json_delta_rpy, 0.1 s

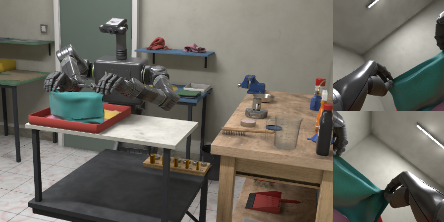R 803 -11 432, 92 0 -40, 40 1 92, 0, tips 17 45 121, 19 59 126, 3 58 126, -13 51 121, -28 52 109. L 819 189 441, 89 -19 -41, -39 9 -91, 0, tips 17 -47 121, 22 -60 125, 4 -55 123, -12 -53 122, -28 -56 109. Base. Camera 2230 745 767, -95 -20 -25, -22 98 3

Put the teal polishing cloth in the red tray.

{"right": {"position": {"x": -0.1, "y": 0.1, "z": 2.4}, "rotation": {"roll": 0.5, "pitch": 1.9, "yaw": 0.0}}, "left": {"position": {"x": -3.2, "y": -0.1, "z": 0.4}, "rotation": {"roll": 0.5, "pitch": 1.9, "yaw": 0.0}}}
